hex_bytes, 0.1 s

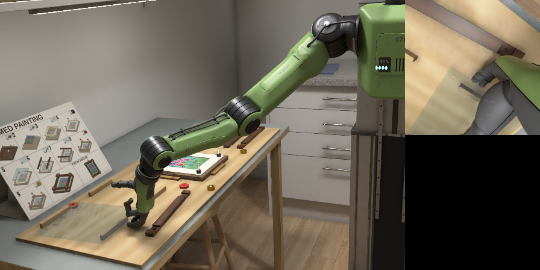R -262 568 1217, -82 38 43, 34 92 -18, 96, tips 15 -12 123, 24 106 124, 6 106 126, -10 40 66. Base. Camera 648, -2 30 95, 100 7 0

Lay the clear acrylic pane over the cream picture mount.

80080080080080080000080181780C8057E9808800800800800800800800800800
